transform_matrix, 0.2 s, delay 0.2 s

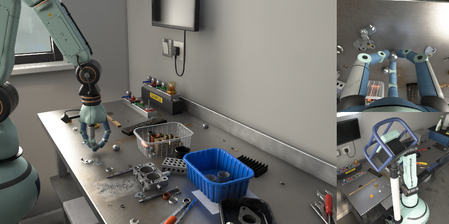R 238 -90 26, 1 0 -100, 47 88 0, 19, tips 0 -17 146, 15 9 146, -15 9 146. Base. Camera -55 -1033 488, 49 80 -34, 85 -52 1
matrix: -0.883 0.469 0.006 0.238 0.469 0.883 0.000 -0.090 -0.005 0.003 -1.000 0.026; gripper: 0.019; thumb: 0.000 -0.017 0.146; index: 0.015 0.009 0.146; middle: -0.015 0.009 0.146
base: 0.000 0.000 0.000

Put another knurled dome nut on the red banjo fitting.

matrix: -0.991 0.133 0.010 0.265 0.133 0.991 0.000 -0.056 -0.010 0.001 -1.000 0.106; gripper: 0.004; thumb: 0.000 -0.013 0.145; index: 0.010 0.006 0.144; middle: -0.010 0.006 0.144
